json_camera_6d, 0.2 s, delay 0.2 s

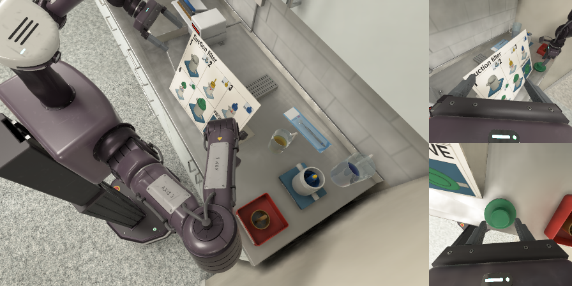R 28 89 868, -4 42 91, 77 60 -24, 62. L -151 -382 821, 78 49 40, -36 86 -37, 110. Base. Camera 900, 4 -42 -91
{"right": {"position": [0.028, 0.089, 0.868], "rotation": [0.642, -0.684, 0.346, 0.765, 0.596, -0.243], "gripper": 0.062}, "left": {"position": [-0.151, -0.382, 0.821], "rotation": [0.522, -0.143, -0.841, -0.355, 0.860, -0.367], "gripper": 0.110}, "base": [0.000, 0.000, 0.000]}

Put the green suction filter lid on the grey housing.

{"right": {"position": [0.026, 0.098, 0.888], "rotation": [0.642, -0.685, 0.345, 0.766, 0.595, -0.244], "gripper": 0.062}, "left": {"position": [-0.151, -0.382, 0.821], "rotation": [0.521, -0.143, -0.841, -0.355, 0.860, -0.366], "gripper": 0.110}, "base": [0.000, 0.000, 0.000]}
